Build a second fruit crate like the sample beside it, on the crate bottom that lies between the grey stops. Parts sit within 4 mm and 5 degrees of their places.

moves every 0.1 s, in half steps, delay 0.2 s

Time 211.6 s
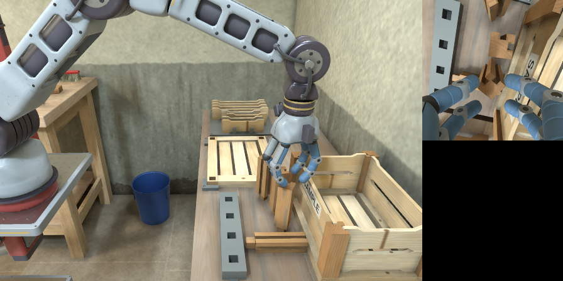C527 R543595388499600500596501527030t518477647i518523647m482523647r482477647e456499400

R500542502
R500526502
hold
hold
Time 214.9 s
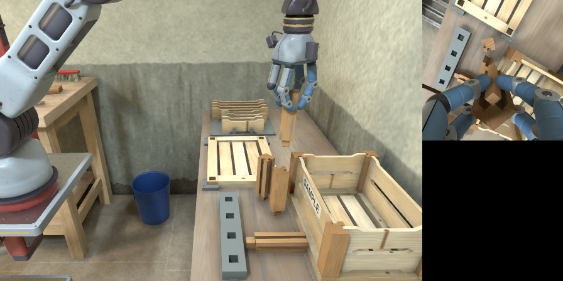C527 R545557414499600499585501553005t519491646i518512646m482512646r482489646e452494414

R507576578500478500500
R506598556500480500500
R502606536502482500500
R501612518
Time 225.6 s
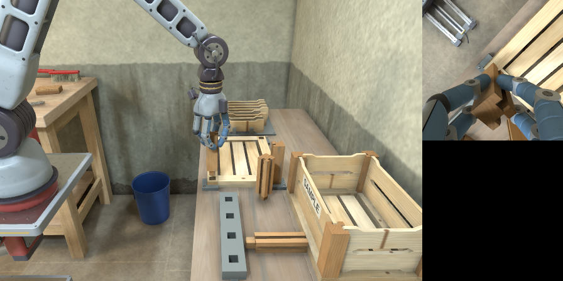C527 R501597436499600499571501570005t520491645i518512646m482512646r482489646e428476422

R500500500
R500504500500496500500
R500508500500494500500
R498512500500494500500
R498512500500494498500t498512494i501479490m501478489r501523488
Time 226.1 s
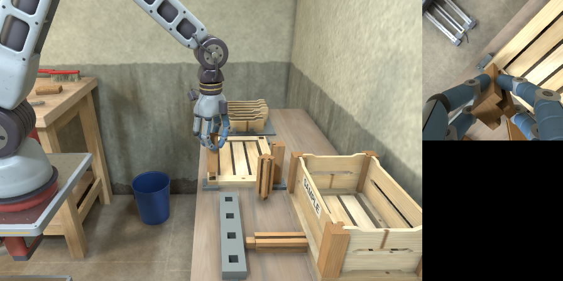C527 R501597436499600499570501571005t520491645i518512646m482512646r482489646e428476422

R500512500i501479490m501478489r501523488
R500510500500498500500i501479490m501478489r501523488
R500512500i501479490m501478489r501523488
R500510500i501479490m501478489r501523488
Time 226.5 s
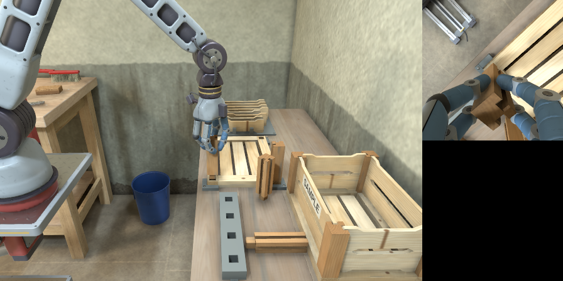C527 R500600436500600499568500574005t519491646i518512646m482512646r482489646e429477422

R500510500i501479490m501478489r501523488
R500510500i501480490m501478489r501523488
R500512500i501480490m501478489r501523488
R500512500i501480491m501478489r501523488
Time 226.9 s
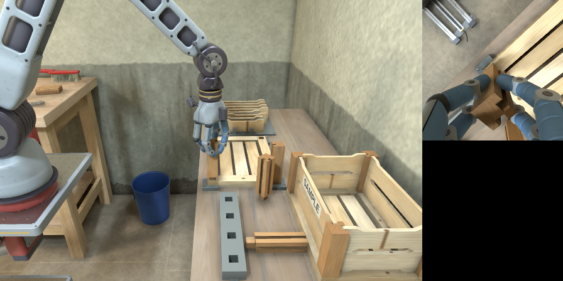C527 R500602436500600499567501574005t519491646i518512646m482512646r482489646e430478423

R500512500i501480491m501478489r501523488
R500512500i501480491m501478489r501523488
Ri501480491m501478489r501523488
Ri501480491m501478489r501523488
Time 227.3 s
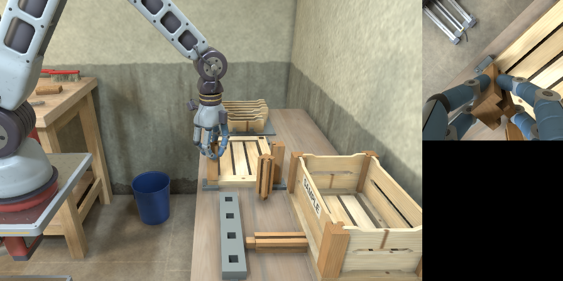C527 R500604436500600499568501574005t519491646i518512646m482512646r482489646e431479423

Ri501480491m501478489r501523488
Ri502480491m501478489r501523488
Rt499510496i501484494m501483493r501518492
Rt500503499i500495498m500494498r500506498
Rt500499500i500501500m500501500r500499500
hold
Rt500499500
Ri500500499m500500499r500500499
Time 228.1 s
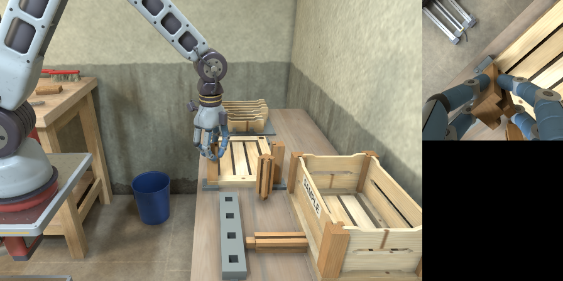C527 R500605436500600499568501574009t519489646i518514646m482514647r482487647e432479423

Rt500497500i500503500m500502500r500498500
Rt499491500i500507500m500507500r500493500
Rt499487500i500512500m500511500r500489500
Rt499491500i500508500m500507500r500491500
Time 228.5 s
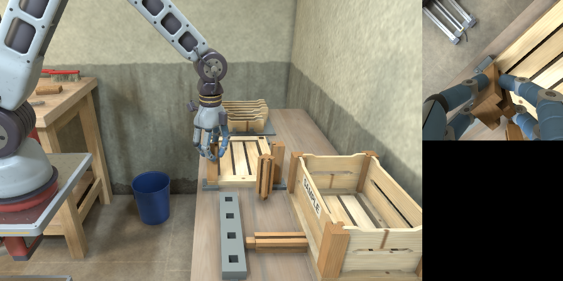C527 R500605436500600499567501574015t519486646i518517646m482516646r482484646e432479423

Ri500503500m500503500r500496500
hold
R500496500
R500474500
R502446500
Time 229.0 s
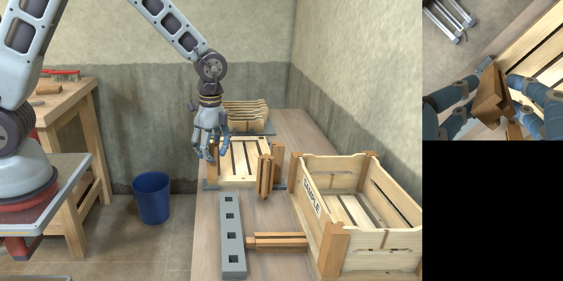C527 R500605436500600499567501574031t518477646i518524646m482523646r482477646e432479423

R506418498500502500500
R516410493500508500500
R547432477500532500500
R580464462500556500500
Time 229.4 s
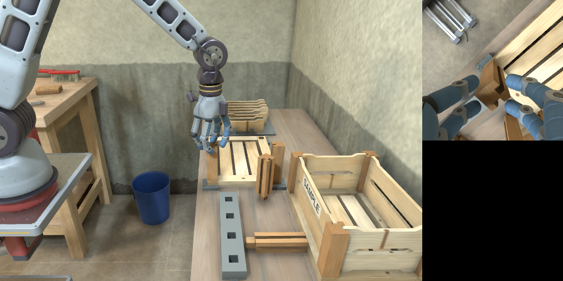C527 R501593436500600499568501573031t518477646i518524646m482523646r482477646e425475421

R599490453502570502500
R599498453502574500500
R599508451500576500500
R595512453500574500500
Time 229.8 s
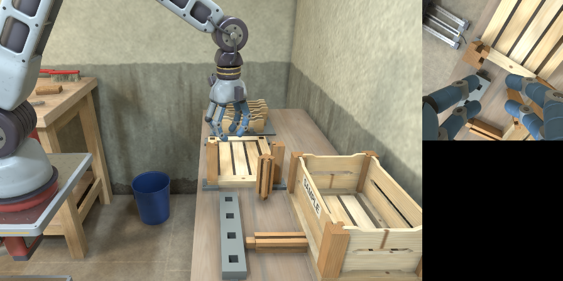C527 R517586428499600500591501542031t518477646i518524646m482523646r482477646e436481418

R580520462500558500500
R558522474500538498500
R531516486500520498500
hold
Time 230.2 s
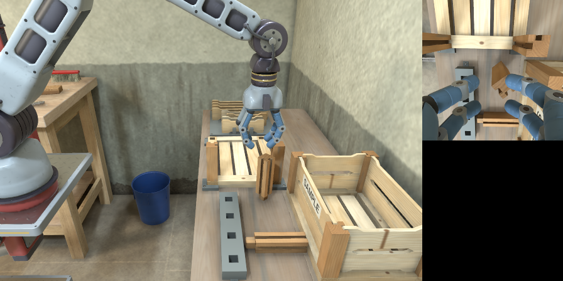C527 R534589419499600500600501497031t518477646i518524646m482523646r482477646e449491415

hold
hold
R498524502
R496548502
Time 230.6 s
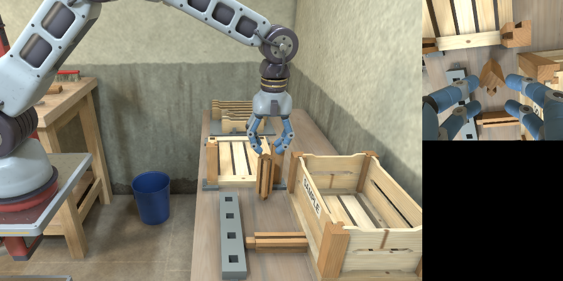C527 R537590418499600500600501491031t518477646i518524646m482523646r482477646e450492415

R496564500
R498558500
R500548500
R500536500
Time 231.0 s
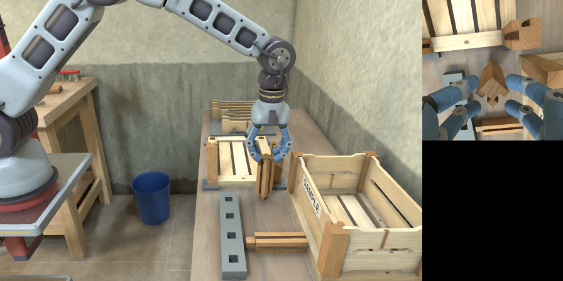C527 R536598418499600500600501492031t518477646i518524646m482523646r482477646e452494415

R500520500
hold
R500500500
hold
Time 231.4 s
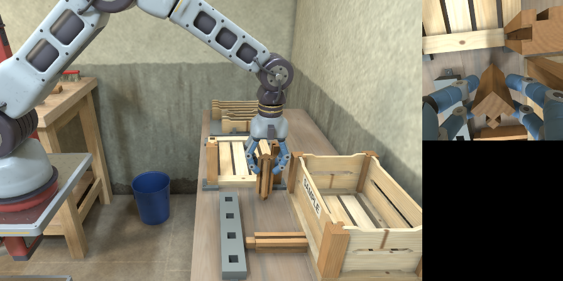C527 R536606418499600500600501492031t518477646i518524646m482523646r482477646e454497415

Rm500499500r500501500
Rt500504500i500496500m500496500r500505500
hold
Rm500496500r500505500
Rt500504500i500496500m500496500r500505500
Rm500496500r500505500
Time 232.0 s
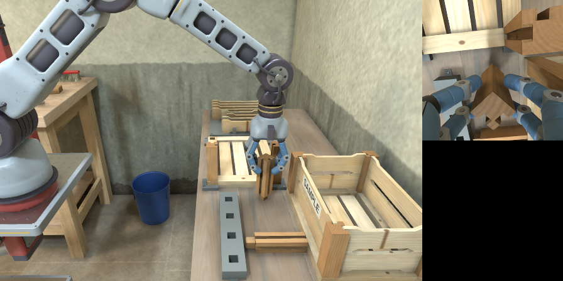C527 R536606418500600500600500492024t518480646i518520646m482519646r482481646e454497415

Rt500504500i500496500m500496500r500505500
Rt500504500i500496500m500496500r500505500
Rm500496500r500505500
Rt500504501i500496501m500495500r500505500
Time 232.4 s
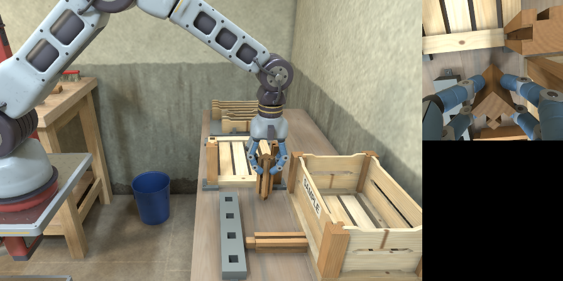C527 R536606418500600500600500492015t518485646i518516646m482515646r482487647e454497415

Rt500499500i500500501m500499499r500502499
Rt500505498i500491497m500491496r500509496
Rt500511494i500483491m500482491r500518491
Rt500515493i500478489m500477489r500523488
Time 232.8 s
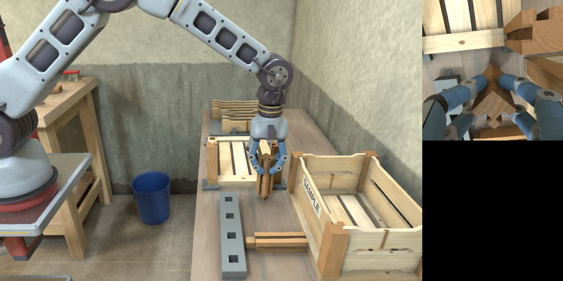C527 R536605418500600500600500492013t518486647i518515647m482515647r482488647e454497415

R500496500i500480490m500479490r500522489
R500478500i500481491m500481491
R500454500
R498426504500498500500
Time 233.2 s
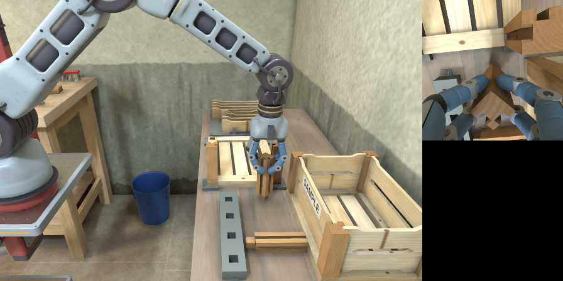C527 R536605418499600500600501492008t519488645i518512645m482511645r482490646e454497415

R493414515500494500500
R479432548500472500500
R466464583498448500500
R457488599498426502500
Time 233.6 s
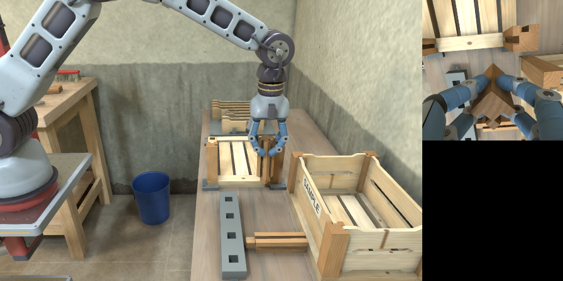C527 R535590420500600500600500495008t519488645i518512645m482511645r482490646e450492415

R457494599498418500500
R460498595500414500500
R461498597500414500500
R458500595500414502500
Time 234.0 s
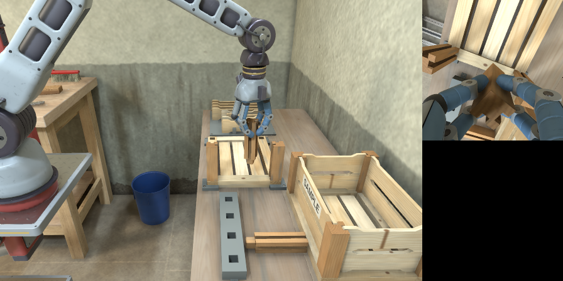C527 R527588440500600499589501545008t519488645i518512645m482511645r482490646e443487423

R459502597500414502500
R460504595500412500500
R458504595500412500500
R458504595500414500500
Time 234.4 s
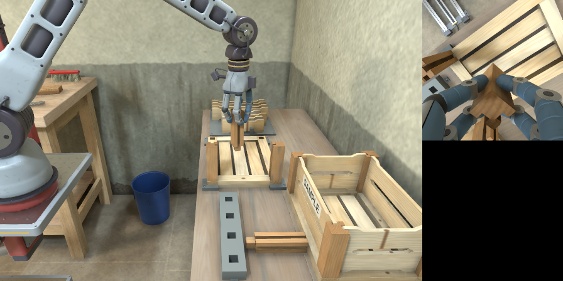C527 R519588459500600499547501588008t519488645i518512645m482511645r482490646e439485432

R460506595500414500500
R460508595500414500500
R458510595500414500500
R459516597500416500500
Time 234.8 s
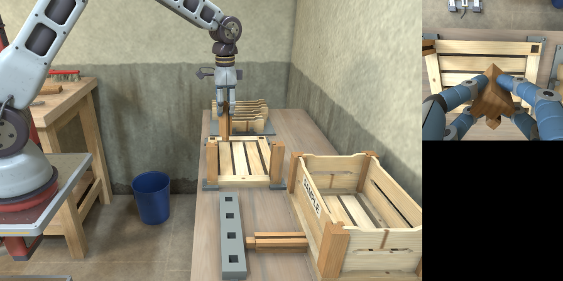C527 R511589479501600499488501599008t519488645i518512645m482511645r482490646e435485440

R458522595500422500500
R467532574500444500500
R479534550500468500500
R492526523
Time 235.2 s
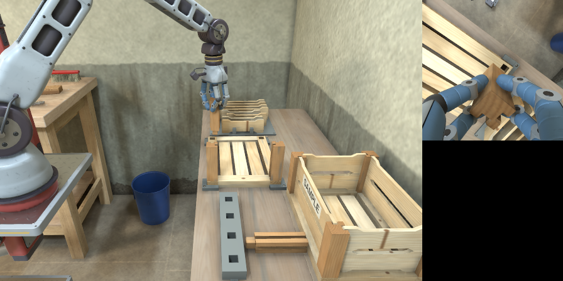C527 R503593498501600499436501577008t519488645i518512645m482511645r482490646e433488450

hold
Ri501481491m501482492r501521490
R500500500
R500500500500502500500t499510496i501485494m501487495r501516493
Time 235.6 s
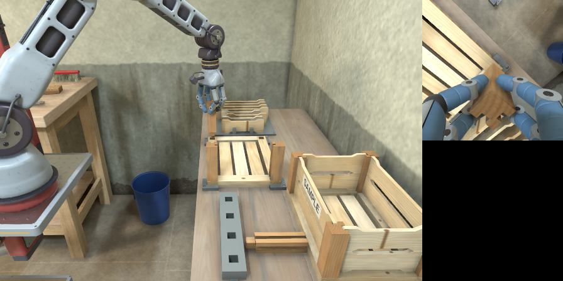C527 R501597502501600499430501572008t519488645i518512645m482512645r482490646e433490454

R500500500500522500500t499509497i501487495m501488496r501514494
R502500500500546500500t499509496i501487494m501488495r501514493
R502500500500566502500i501486494m501487495r501514494
R500500500500578502500i501485493m501486494r501515493
R500502500500584502500t500511495i501483492m501483493r501517492
